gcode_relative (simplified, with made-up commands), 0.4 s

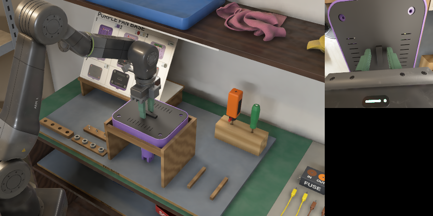R 400 -390 1009, -1 -1 -100, 82 -57 -1, 36. Camera -757 -458 1908, 79 1 -61, 1 -100 -1

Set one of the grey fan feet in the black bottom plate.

G91 G1 X0.5 Y-0.1 Z9.0
